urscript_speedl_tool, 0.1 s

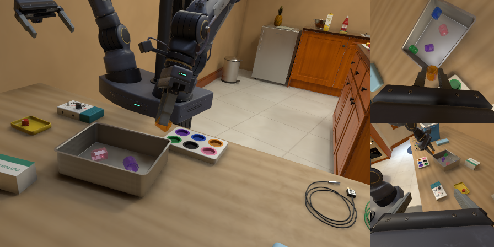R -387 151 899, 68 56 -47, -63 11 -77, 110. L -23 276 603, -19 90 -39, -27 34 90, 29. Camera 1202, 5 42 91, 99 -11 0

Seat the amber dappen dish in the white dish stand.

speedl(in_tool([0.000, 0.000, 0.000, 0.00, 0.00, 0.00]), a=5) # right
rq_move(0) # right
speedl(in_tool([-0.101, 0.021, -0.041, 0.15, 0.55, -0.43]), a=5) # left
rq_move(202) # left
